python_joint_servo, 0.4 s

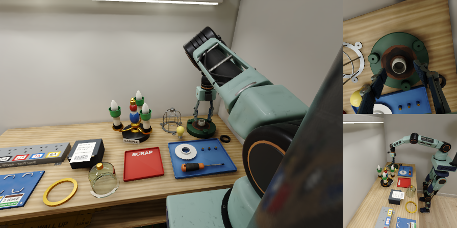R joints -8 74 -41 57 45 63 -30, 673 -115 89, 0 0 -100, 0 -100 0, 70. Torso joints 454. Base. Camera -87 187 580, 85 -13 -51, -14 -99 2
arm.servo_j([-0.139, 1.284, -0.714, 0.993, 0.778, 1.102, -0.523])
arm.gripper.move(0.070)
torso.move(0.454)
base.move(0.000, 0.000, 0.000)

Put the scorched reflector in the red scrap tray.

arm.servo_j([-0.131, 1.300, -0.698, 0.986, 0.780, 1.081, -0.548])
